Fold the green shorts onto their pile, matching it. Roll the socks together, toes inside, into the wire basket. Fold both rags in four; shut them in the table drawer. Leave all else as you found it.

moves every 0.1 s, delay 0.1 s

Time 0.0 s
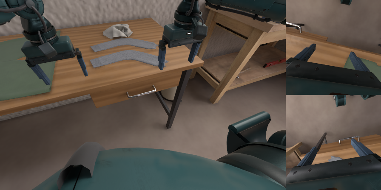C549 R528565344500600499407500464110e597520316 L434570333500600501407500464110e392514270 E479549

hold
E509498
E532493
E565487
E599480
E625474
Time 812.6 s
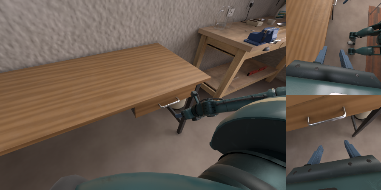C543 R558644364475582551589500545069e611545304 L399554300548583530541510409041e369528210 E471543

R520474485
R519473487500500501504
R515477491
R510483494
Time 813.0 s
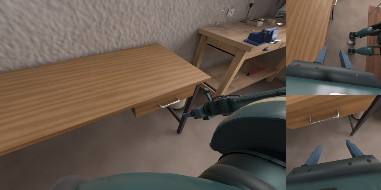C543 R566633358474582551590500545080e615532297 L399554300548583530541510409041e369528210 E471543

R505491498
hold
hold
hold
E502500
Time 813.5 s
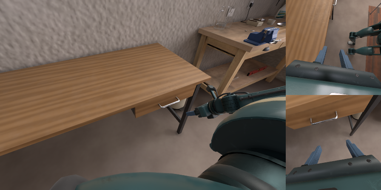C543 R568629357474582551589501545080e616526294 L399554300547583530541510409041e369528210 E471543

E516498
E544494
E578489
E610485
E634482
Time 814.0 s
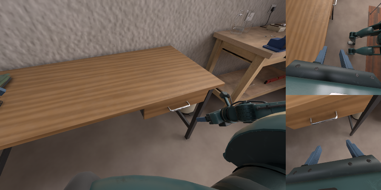C542 R585630346482582554595500531080e624527277 L410555314551583523528510404041e367528229 E479542

E646480
E645480
E630482
E603486
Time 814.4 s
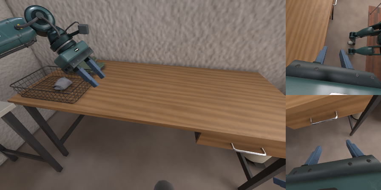C537 R635632278514582555597500474080e629529199 L471556348556583491470510405041e389530300 E513537

E567491
hold
hold
hold
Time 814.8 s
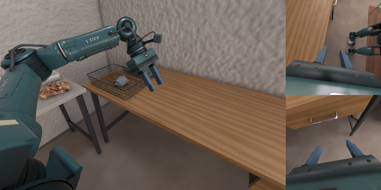C534 R643633226533582547581500442080e610530154 L514558349549583472439510421041e421531334 E533535

hold
hold
hold
L499507495
L497515490500500500507
